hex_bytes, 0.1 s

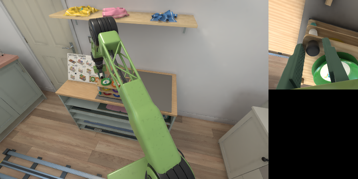R -318 763 952, 0 100 0, 95 0 30, 34. Base. Camera 920, 0 69 72, 100 0 0

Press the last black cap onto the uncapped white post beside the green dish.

8058017F2800800800ACC800800800
